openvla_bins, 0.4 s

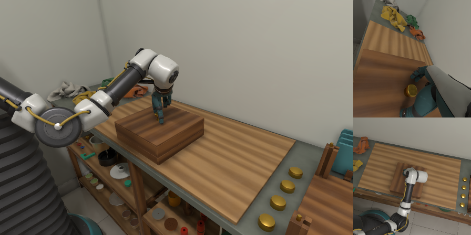R -67 -9 775, 4 89 46, -23 -44 87, 78, tips 14 0 125, 24 93 125, 6 93 125, -9 40 66, -21 39 59. Base. Camera 456, -3 -89 -45

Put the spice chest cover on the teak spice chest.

126 97 110 128 128 128 206 128 128 128 128 128 128 128 128 128 128 128 128 128 128 128 128 128 128
